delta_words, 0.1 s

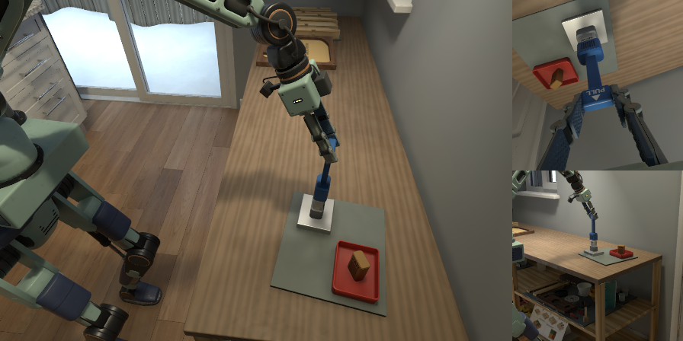R 160 445 509, 48 87 -14, 27 1 96, 43. Camera 707, 0 71 70, 100 1 0

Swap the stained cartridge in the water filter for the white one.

R down 5 tipaway 0 close 15
